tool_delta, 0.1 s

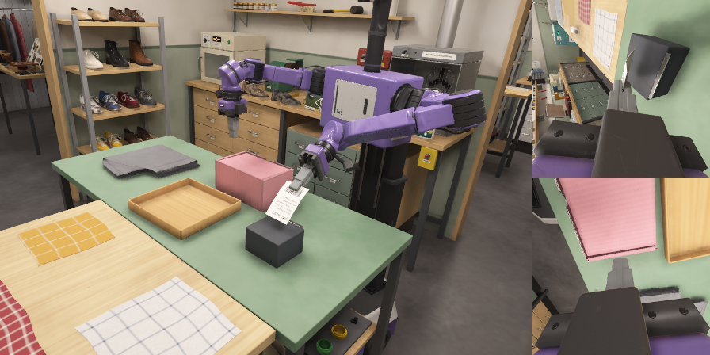R -99 404 1281, 4 100 -5, -68 0 -73, 0. L 102 434 920, -58 53 -62, 36 85 39, 0. Base. Camera 607, 2 41 91, 100 -5 0

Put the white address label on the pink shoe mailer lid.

R500500501 L504502494501506503499 B500500500
